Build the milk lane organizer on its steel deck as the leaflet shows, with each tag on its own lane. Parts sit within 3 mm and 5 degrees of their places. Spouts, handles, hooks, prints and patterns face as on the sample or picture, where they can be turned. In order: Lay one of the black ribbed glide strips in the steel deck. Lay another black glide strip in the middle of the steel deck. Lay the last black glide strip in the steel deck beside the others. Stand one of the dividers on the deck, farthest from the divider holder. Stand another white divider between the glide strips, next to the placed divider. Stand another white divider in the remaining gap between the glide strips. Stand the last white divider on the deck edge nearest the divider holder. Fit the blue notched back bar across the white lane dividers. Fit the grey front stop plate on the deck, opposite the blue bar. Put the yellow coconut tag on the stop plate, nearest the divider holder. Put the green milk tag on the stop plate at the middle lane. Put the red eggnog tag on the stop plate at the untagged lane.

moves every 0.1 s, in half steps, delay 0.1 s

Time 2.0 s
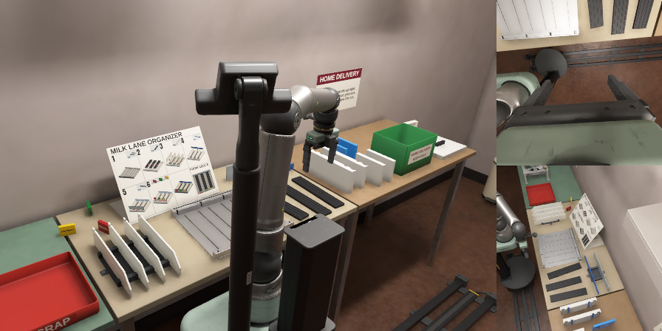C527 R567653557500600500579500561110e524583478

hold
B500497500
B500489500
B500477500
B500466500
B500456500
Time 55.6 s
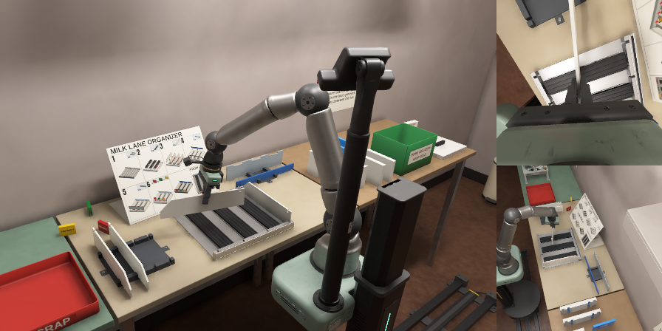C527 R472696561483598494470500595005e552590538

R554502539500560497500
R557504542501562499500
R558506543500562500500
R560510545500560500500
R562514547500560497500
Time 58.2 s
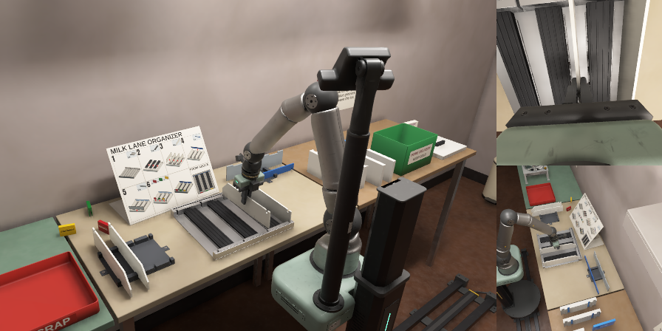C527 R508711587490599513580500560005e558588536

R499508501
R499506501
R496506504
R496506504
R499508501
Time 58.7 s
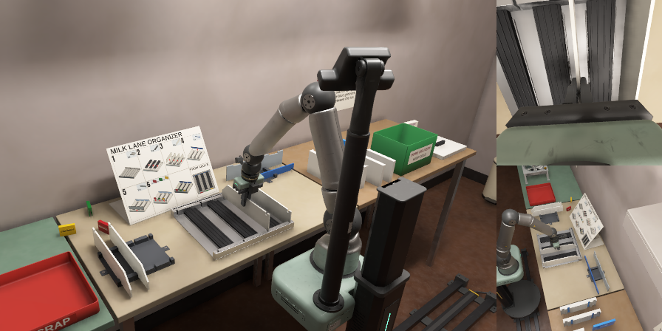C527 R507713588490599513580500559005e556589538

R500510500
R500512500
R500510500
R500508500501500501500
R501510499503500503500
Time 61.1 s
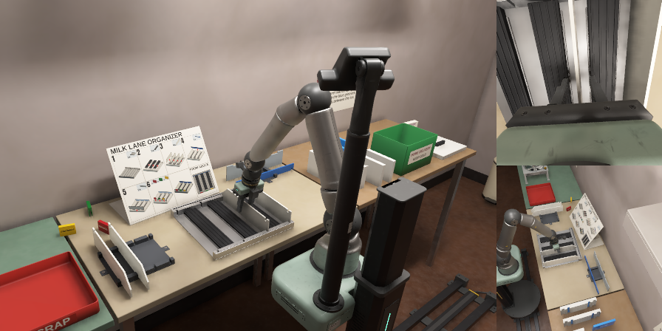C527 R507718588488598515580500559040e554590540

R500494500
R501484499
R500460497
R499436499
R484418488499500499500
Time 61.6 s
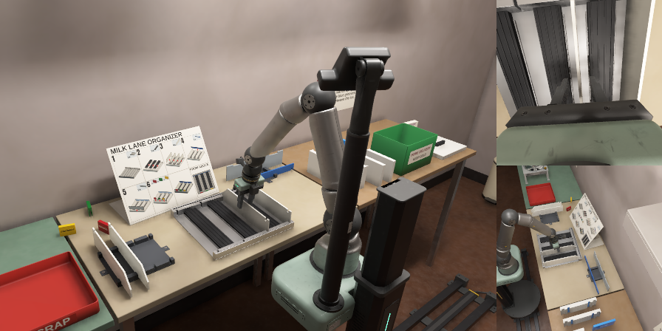C527 R507714588488598515580500559040e557588537

R467412474
R445424459497500497500
R430442449497500497500
R419460441497498497500
R417470436496498496500
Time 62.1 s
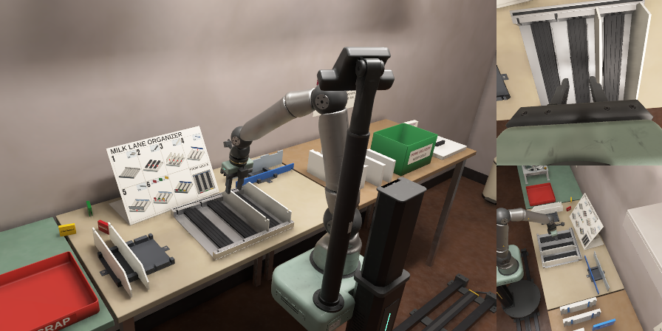C527 R494692578490599513580500560040e563585527

R416480435
R413486435496500499500
R413490432494500497500
R411494434496498496500
R411496434496498496500
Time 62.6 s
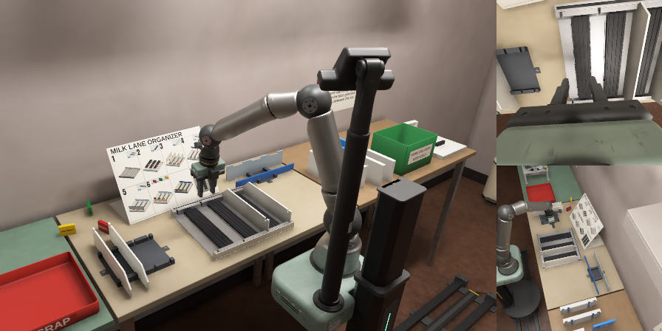C527 R472688561493599510580500560040e552588527

R414498434494500497500
R414502434496500499500
R411502434496498499500
R411504434494498497500
R413506435
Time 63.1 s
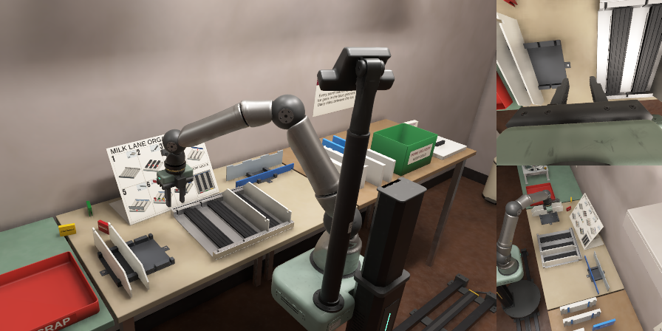C527 R446687541496600505579500561040e534596527

R414508434497500497500
R414510434497500497500
R414516436496498499500
R417520439496498499500
R430526449
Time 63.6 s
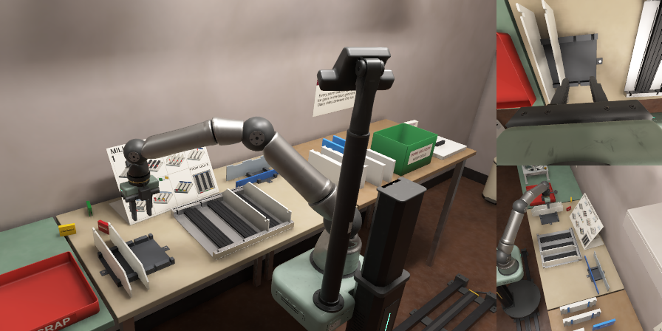C527 R422690523499600501579500562040e513612523

R446530461
R468526476499500501500
R485522489
R496512496
R499504499500500500500
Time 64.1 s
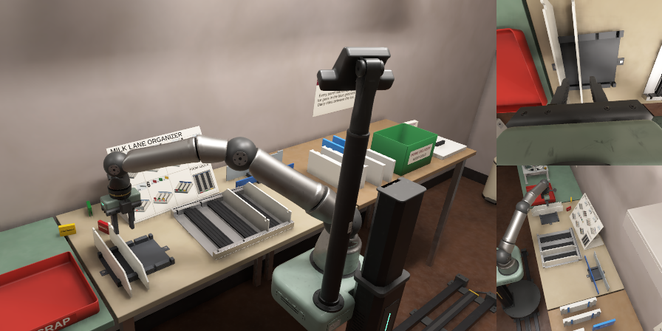C527 R412697515500600500579500562040e501627518

hold
hold
R501510501
R501522501
R500540500
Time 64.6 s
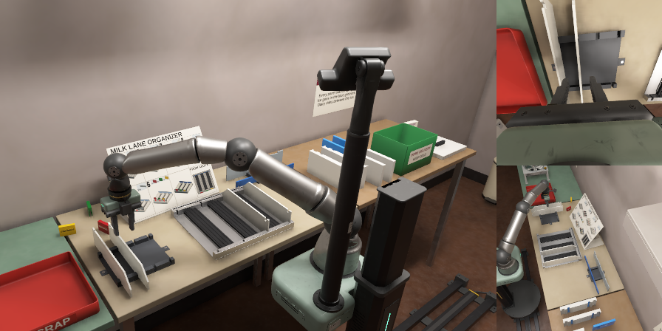C527 R412699516500600500579500562040e501627518

R500556500
R500566500
R500562500
R500550500
R499536499
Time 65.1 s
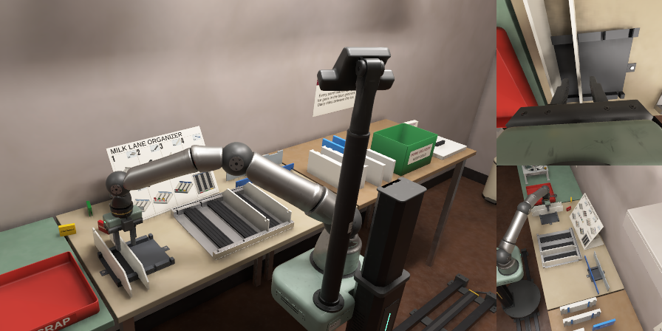C527 R412714516500600500579500562040e499631519

R500526500
R500518500
R500508500
hold
hold
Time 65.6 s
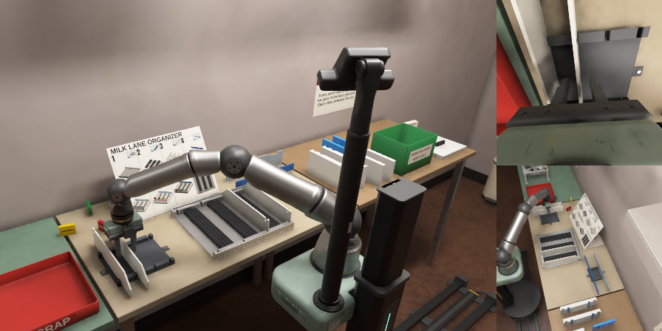C527 R412720515500600500579500562040e498633519

hold
R500498500500500500460
hold
R500500500
hold
hold
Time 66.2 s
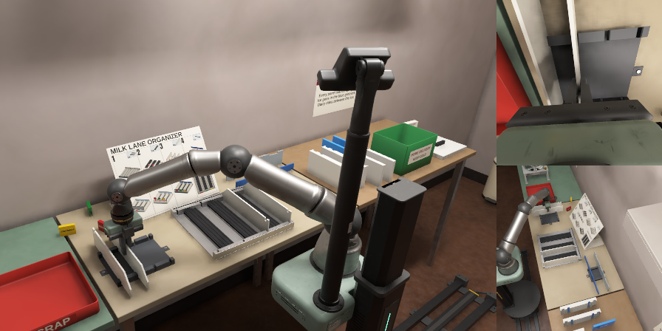C527 R412719515500600500579500562005e498633519

hold
R500496500
R500486500
R501464501500498500500
R503442503500492500500
R517430514500478500500
R541430530500456500500
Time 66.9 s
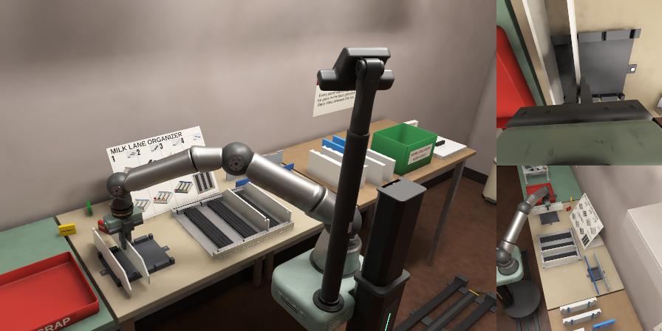C527 R412712516500600500577500564005e499630519

R555442543500440500500
R560460545500436500500
R560476545500436500500
R558484543500436500500
R554488542500436500500
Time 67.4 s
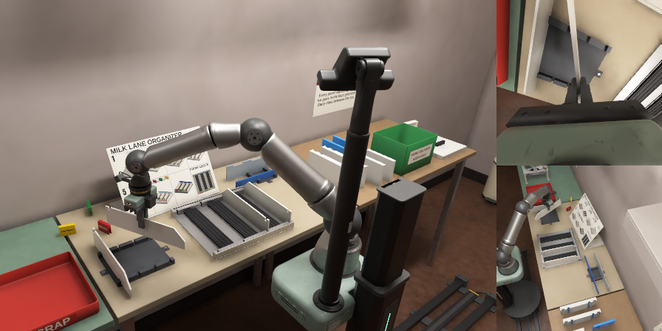C527 R424699525499600500540500592005e513613528

R551492539500438500500
R551494539500436500500
R549494538500436500500
R549496538500436500500
R548498537500436500500
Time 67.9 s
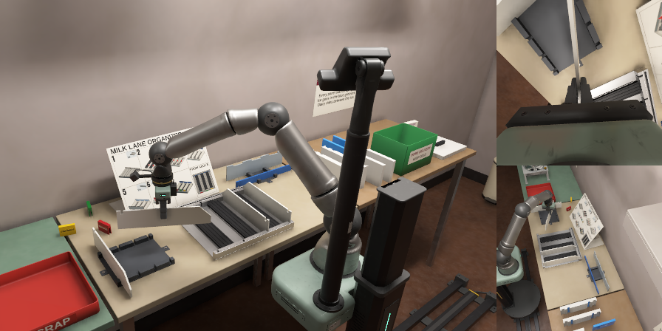C527 R440696537498600499474500596005e525604537

R549498535500436500500
R549498535500436500500
R548500537500436500500e541488533
R549502538499436499500
R549502538499438499500
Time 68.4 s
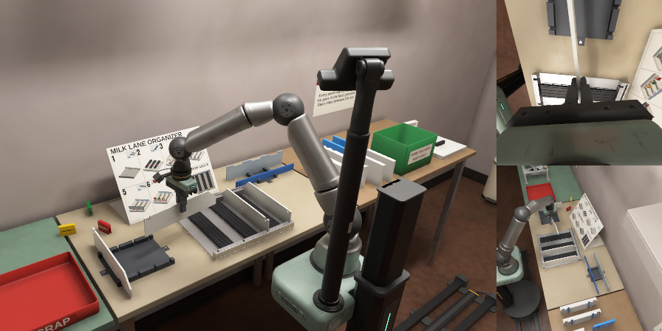C527 R454696547499600499423500563005e537599545

R549502538499436501500
R551504539499436501500
R554508539500436500500
R555510541500436500500
R558514543500436500500
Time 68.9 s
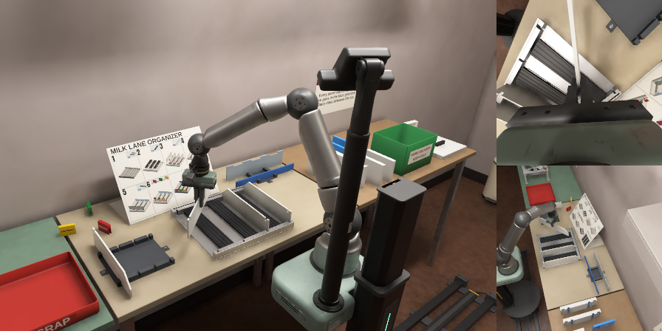C527 R468698558500600497400500507005e548597552

R557520545499438499500
R557528542499442499500
R548534537500450500500
R533538526500462500500
R519536515500474500500
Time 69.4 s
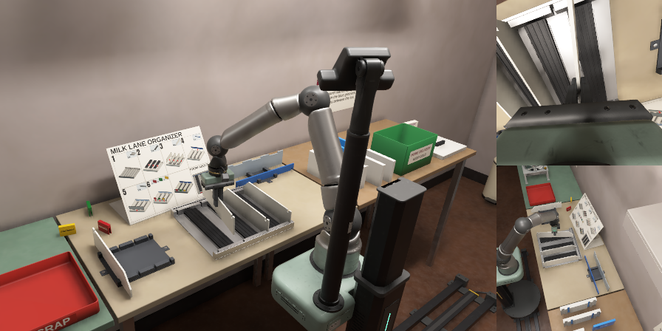C527 R483704569501600497412500453005e558597559

R510526507500484500500
R504512501500492500500
hold
hold
R500500500
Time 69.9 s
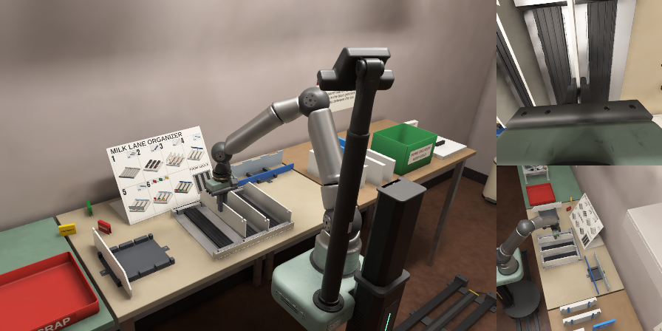C527 R486710571502600497420500440005e558599563

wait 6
R500500500
R499504499
R499510499
R499510501
R499508501
R500508500
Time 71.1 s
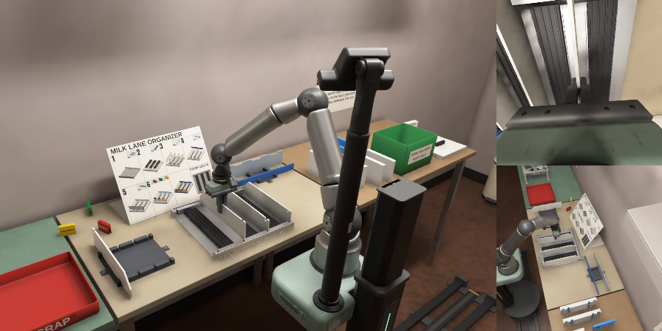C527 R486712571502600497420500441005e557600563

R499508501
R497506503
R496506504
R497508503
R499510501
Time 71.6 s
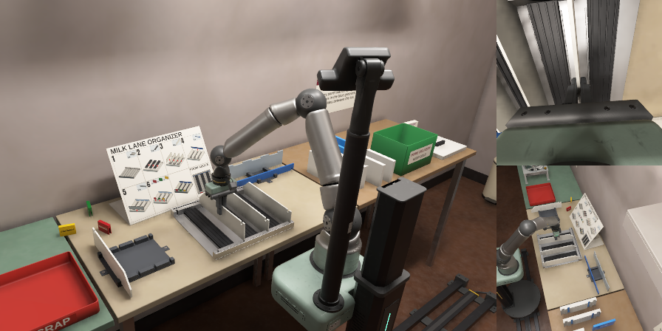C527 R485714572502600497419500441005e556601565

R499510501501500501500
R500510500
R500510500501500501500
R500512500501500501500
R501510499503500503500
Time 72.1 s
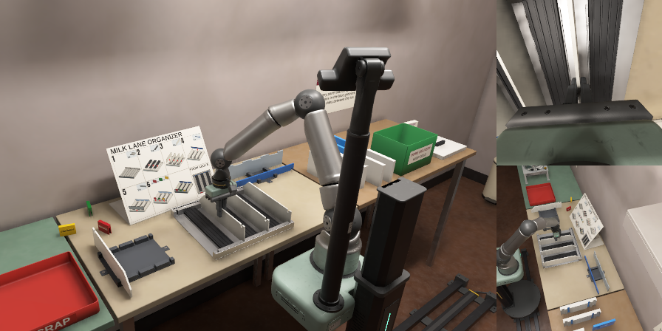C527 R486717572502600498420500441005e555602565

R501508499503500503500
R501508499
hold
R500506500
hold
hold
R500500500
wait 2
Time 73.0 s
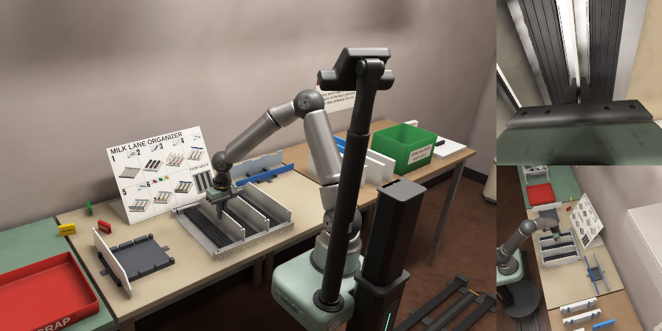C527 R486719571500600500420500441005e555602565

hold
R500500500500500500535
hold
hold
hold
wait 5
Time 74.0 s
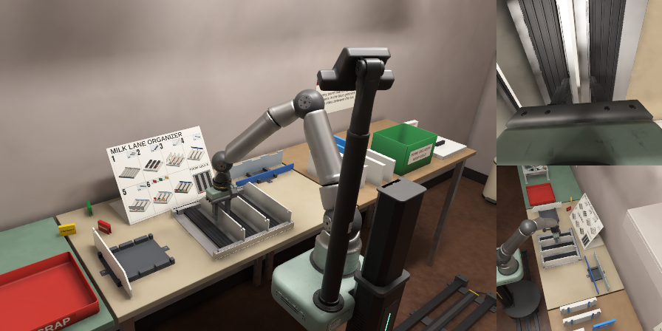C527 R486719571500600500420500441040e555602565

R500494500
R501484499
R501460499
R497436497
R481420485
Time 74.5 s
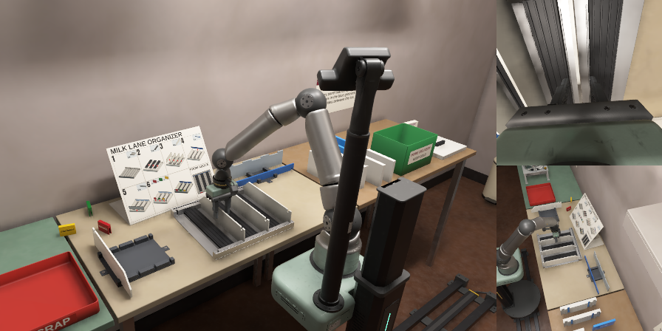C527 R486714571500600500419500441040e557600563

R461418472501500501500
R440432455504498501500
R427450446504498501500
R420468439503500503500
R419478438503500503500
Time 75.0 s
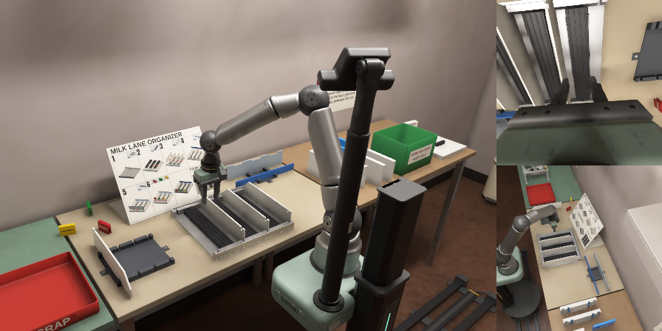C527 R473695562499600502420500440040e555596555

R414484436504500504500
R413490435504500504500
R416494435504498504500
R416496435504498504500
R414498436504500504500
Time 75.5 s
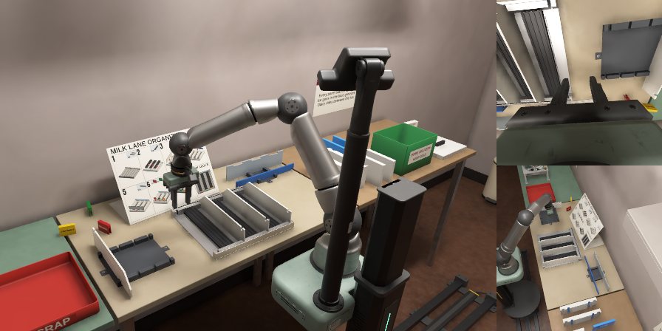C527 R450691545496600506420500440040e537602551

R414500436504500504500
R414504436504500504500
R416504435504498504500
R414504436504498504500
R414506436504500504500
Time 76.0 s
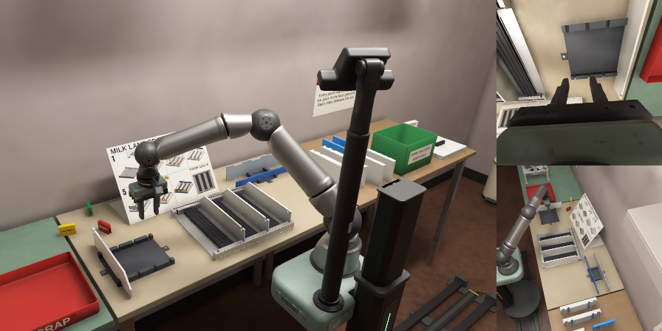C527 R426691527493599510421500439040e517614541

R417510436504500504500
R420514439503498506500
R435518450
R451520462503500503500
R471518478
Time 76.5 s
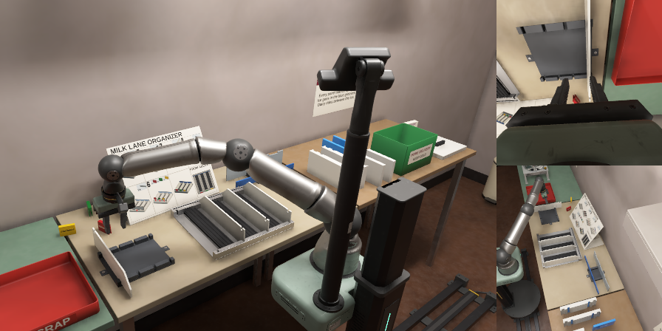C527 R405694510490599513421500439040e499633524

R485516489
R493508499
hold
hold
hold
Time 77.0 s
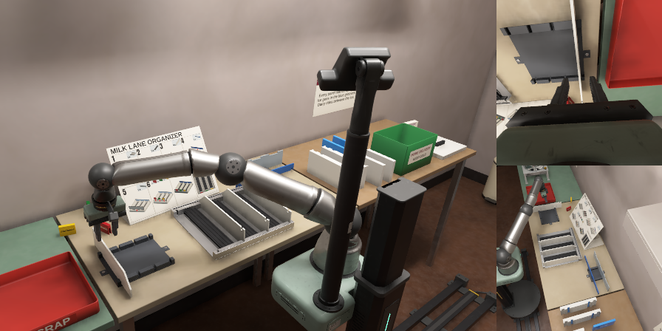C527 R400697507489598514421500439040e495640519

hold
R500510500
R500522500
R500542500
R500556500
R500564500
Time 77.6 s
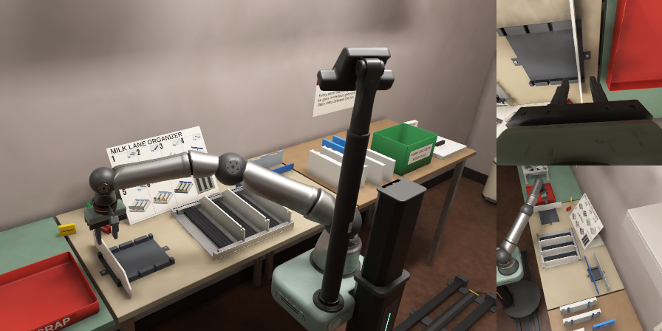C527 R400702507489598514421500439040e495640520

R500562500
R500552500
R500538500
R500524500
R500516500
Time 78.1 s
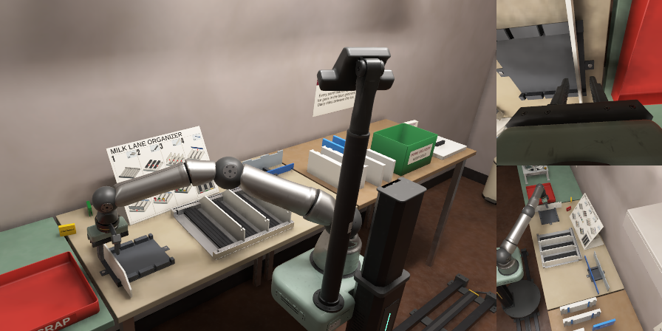C527 R400716507489598514421500439040e493645521

R500508500
hold
hold
R500500500500500500460
hold
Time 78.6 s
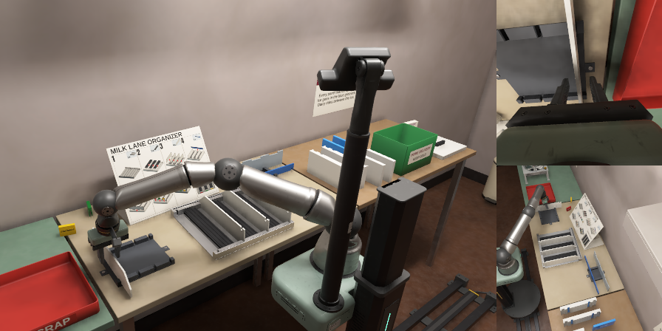C527 R400719507489598514421500439040e493645522

hold
hold
R500498500
R500490500
R500476500
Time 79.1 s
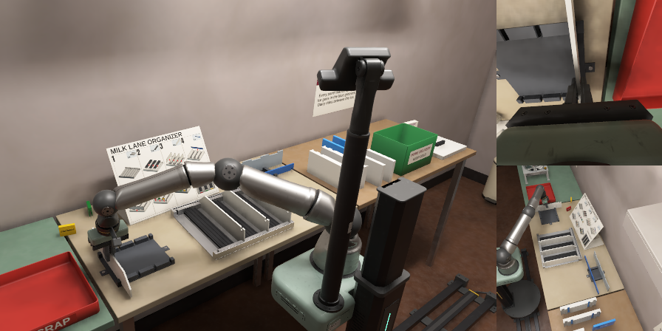C527 R400719507489598514421500439005e493645522

R504452501500506500500
R509432505500516500500e510476504
R525428520500536500500e516462512
R541438535500554500500
R551454539500562500500
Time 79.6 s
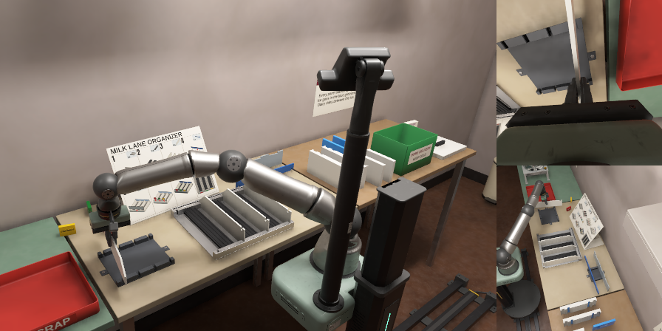C527 R404704511492598516410500456005e495639523

R552470538501564499500
R551480539501566499500
R549484538500566500500
R549488538500564500500
R548492534500564497500
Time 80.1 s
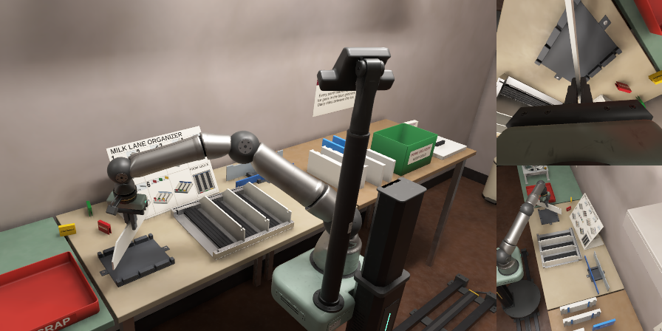C527 R418697521502598518401500516005e504626528

R546494532501564499500
R544496532501564499500
R544498532500564500500
R544500532500564500500
R543498530501564499500
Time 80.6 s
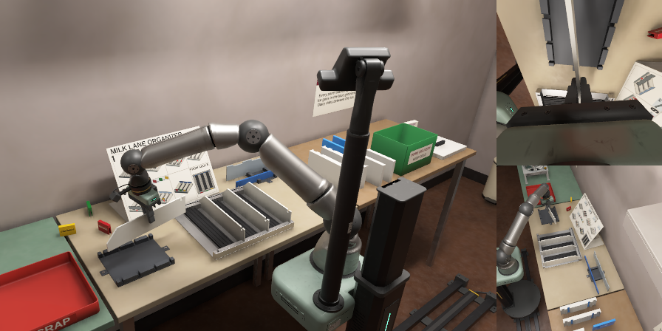C527 R430696529512598514425500566005e510618532

R543498530500564497500
R543500530499564499500
R545502531500564500500
R542502531501564499500
R542504531501564499500
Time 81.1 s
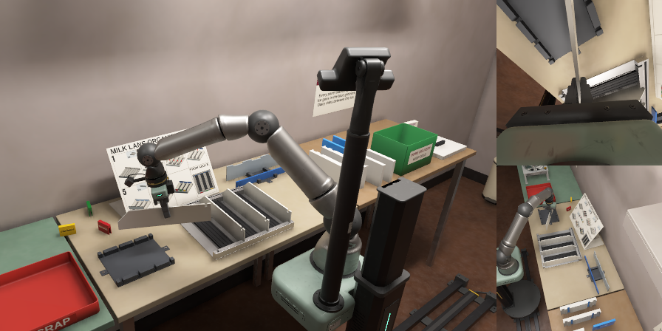C527 R443697539519598503484500599005e517611536

R544506532499564499500
R545506534499564499500
R546512535500564500500
R546516535500562500500
R546524535499560499500e529484519
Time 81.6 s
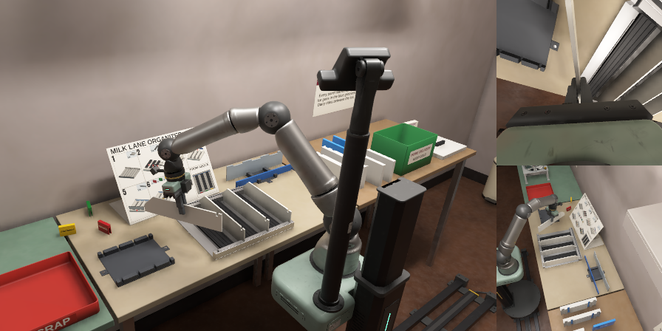C527 R454699547518598492539500592005e526605539

R542532534499556499500
R532536524500546500500
R520536513500534500500
R509530508501520499500
R504520504500512500500
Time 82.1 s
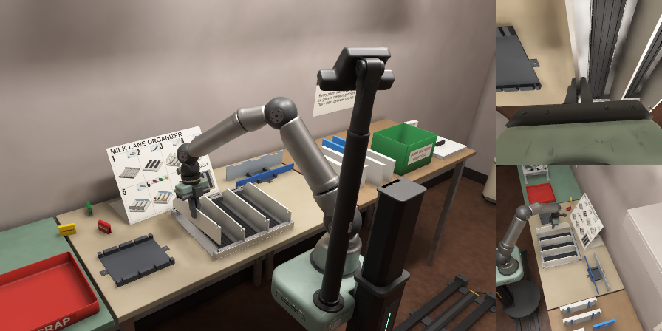C527 R464708554513598483578500562005e531602542

hold
hold
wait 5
R500500500
hold
R500502500
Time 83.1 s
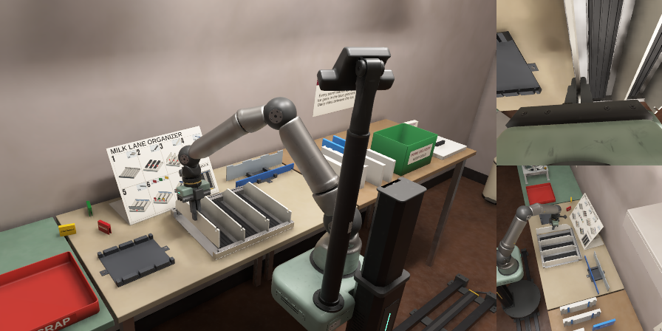C527 R465710555512598483580501560005e530603543

R500506500
R500508500
R500510500
R499510501
R499508501
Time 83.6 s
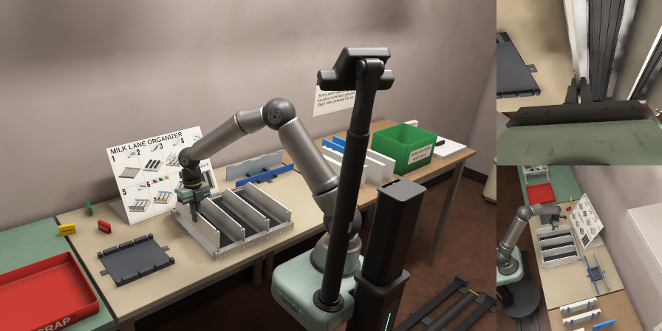C527 R465712555512598483580501560005e530604543

R499506501
R497506503
R496508504
R497510503
R499510501
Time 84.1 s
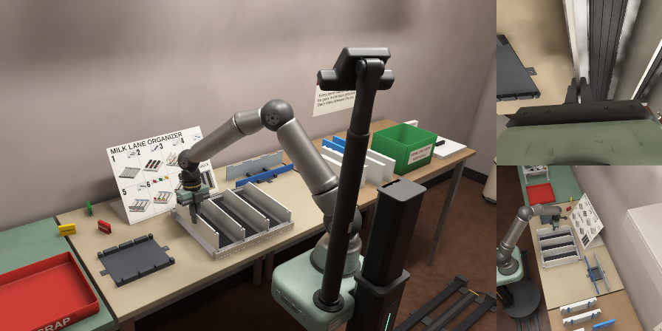C527 R464714555512598483580501559005e528605544

R499510501
R499510501501500501500
R499510501
R500510500503500503500
R500512500503500503500
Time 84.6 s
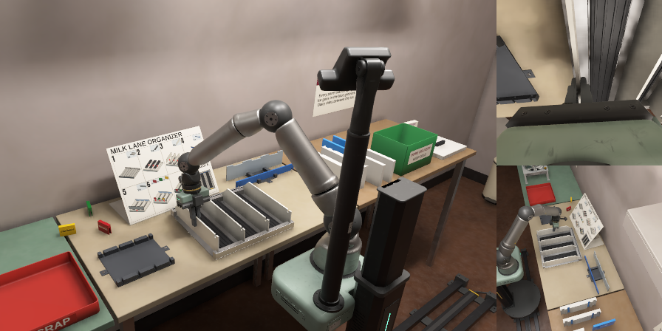C527 R464717555512598484580500560005e527606544

R500510500503500503500
R500508500
R500506500
hold
hold
R500500500
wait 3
R500500500500500500535
